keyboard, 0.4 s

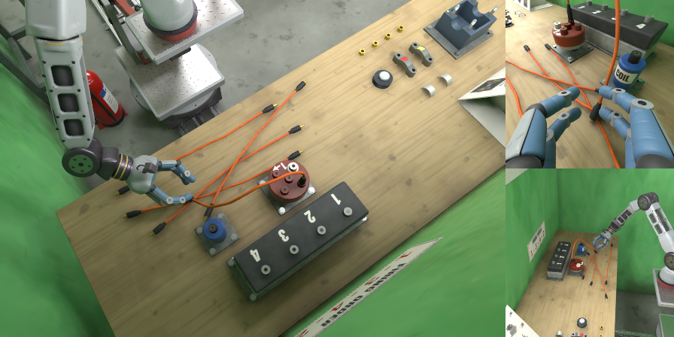R -188 848 254, 79 60 -13, -16 0 -99, 28, tips 18 -22 147, 18 22 147, -18 22 147, -18 -22 147. Base. Camera 926, -2 94 34, 100 2 0

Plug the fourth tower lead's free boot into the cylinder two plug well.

> d2 f1 s1 e1 x1
